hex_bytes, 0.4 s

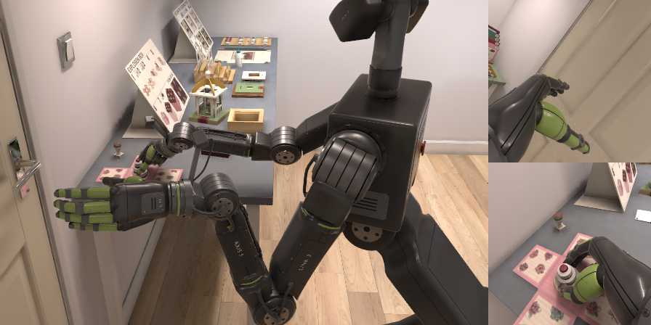R -330 740 1373, -64 75 -14, -16 5 99, 33, tips 14 22 124, 23 66 125, 6 73 125, -10 43 56, -22 42 50. L -266 427 719, -93 8 36, 37 27 89, 96, tips 15 12 123, 21 -106 124, 4 -106 125, -13 -107 122, -28 -104 102. Base. Camera 773, 0 47 88, 100 1 0

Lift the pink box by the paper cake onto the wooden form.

8828315DA800800800D038008008008008008008008008008008008008008008008018007FB800800800000800800800800800800800800800800800800800800800800800800
